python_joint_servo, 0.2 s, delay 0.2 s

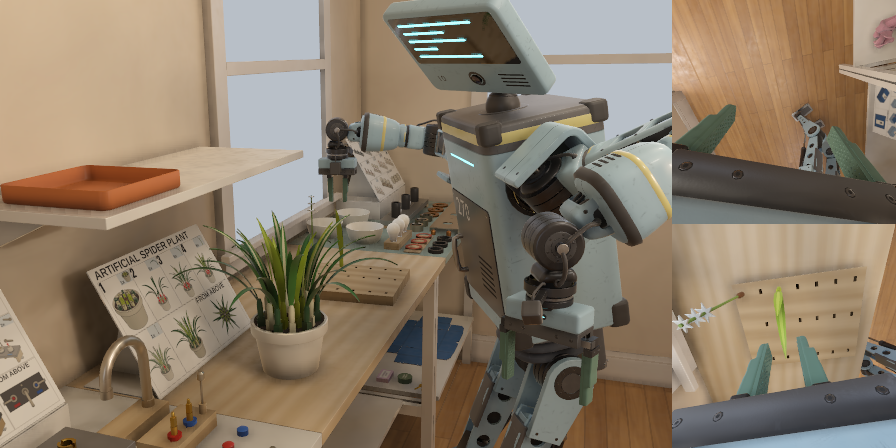R joints 123 97 -106 90 -91 97 100, 311 -646 261, 0 3 -100, -96 28 0, 31. L joints 55 133 -72 136 98 -57 45, 137 524 227, -1 2 -100, 63 -78 -2, 110. Torso joints 504. Base. Camera 517 1375 686, -9 -97 -24, -99 10 -2
right.servo_j([2.154, 1.687, -1.842, 1.568, -1.590, 1.689, 1.745])
right.gripper.move(0.031)
left.servo_j([0.962, 2.328, -1.263, 2.382, 1.707, -0.990, 0.785])
left.gripper.move(0.110)
torso.move(0.504)
base.move(0.000, 0.000, 0.000)

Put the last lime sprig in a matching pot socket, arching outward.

right.servo_j([2.176, 1.686, -1.881, 1.555, -1.601, 1.673, 1.762])
left.servo_j([0.973, 2.319, -1.271, 2.380, 1.697, -1.003, 0.791])
torso.move(0.505)
